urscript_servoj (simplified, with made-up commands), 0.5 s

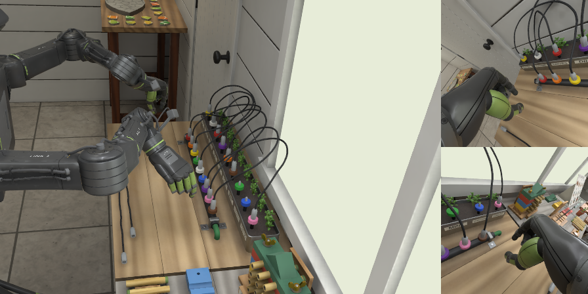R joints 101 23 -103 100 57 -101 135, 550 -125 129, 26 3 -96, 55 -83 12, 15, tips 16 26 124, 15 69 125, 6 43 71, -10 40 63, -22 39 57. L joints 95 48 -88 112 49 -104 95, 526 271 170, 11 14 -98, -76 -63 -17, 9, tips 15 -29 124, 15 -64 126, 6 -43 74, -10 -40 66, -21 -39 60. Torso joints 384. Base. Camera 327 -1168 936, 24 82 -53, 97 -23 9
right: servoj([1.7588, 0.4079, -1.8059, 1.7530, 1.0001, -1.7552, 2.3633])
right: rq_move(214)
right: set_thumb([0.016, 0.026, 0.124])
right: set_index([0.015, 0.069, 0.125])
right: set_middle([0.006, 0.043, 0.071])
right: set_ring([-0.010, 0.040, 0.063])
right: set_little([-0.022, 0.039, 0.057])
left: servoj([1.6567, 0.8435, -1.5331, 1.9481, 0.8465, -1.8160, 1.6540])
left: rq_move(230)
left: set_thumb([0.015, -0.029, 0.124])
left: set_index([0.015, -0.064, 0.126])
left: set_middle([0.006, -0.043, 0.074])
left: set_ring([-0.010, -0.040, 0.066])
left: set_little([-0.021, -0.039, 0.060])
set_torso([0.384])
set_base([0.000, 0.000, 0.0000])

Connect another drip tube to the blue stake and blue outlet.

right: servoj([2.0217, 0.2489, -2.0280, 1.8625, 1.2644, -1.7639, 2.0083])
right: rq_move(215)
right: set_thumb([0.016, 0.025, 0.124])
right: set_index([0.015, 0.068, 0.125])
right: set_middle([0.006, 0.043, 0.074])
right: set_ring([-0.010, 0.040, 0.066])
right: set_little([-0.021, 0.039, 0.059])
left: servoj([1.6698, 1.0142, -1.6922, 2.1130, 0.7218, -1.7925, 1.2954])
left: rq_move(228)
left: set_thumb([0.015, -0.029, 0.125])
left: set_ring([-0.010, -0.040, 0.067])
set_base([0.000, 0.000, -0.0002])
